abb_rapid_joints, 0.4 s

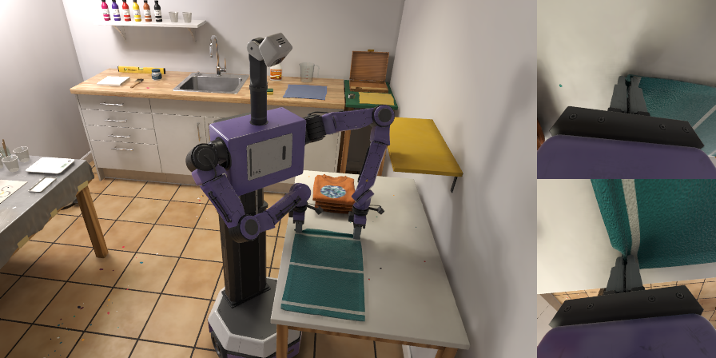R joints 36 -8 75 95 3 108 26, 128 156 16, -3 5 -100, 75 -65 -5, 7. L joints 120 67 3 124 -114 -38 -55, 299 348 15, 5 -4 -100, 75 -66 6, 8. Torso joints 833. Base. Camera 1148 -656 1094, -72 46 -53, 54 84 0
T_ROB_R: MoveAbsJ [36.3,-8.4,75.5,94.9,3.4,107.6,26.3], vmax, fine, tool0;
T_ROB_R: g_MoveTo 7.0;
T_ROB_L: MoveAbsJ [120.4,66.6,2.8,123.9,-113.6,-38.0,-55.4], vmax, fine, tool0;
T_ROB_L: g_MoveTo 7.7;
Set_torso [832.8];
Set_base [0.0,0.0,0.0];

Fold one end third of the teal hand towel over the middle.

T_ROB_R: MoveAbsJ [36.6,-8.1,75.5,94.9,3.7,108.0,26.3], vmax, fine, tool0;
T_ROB_R: g_MoveTo 6.9;
T_ROB_L: MoveAbsJ [118.5,63.7,5.0,123.3,-111.0,-39.4,-54.1], vmax, fine, tool0;
T_ROB_L: g_MoveTo 7.4;
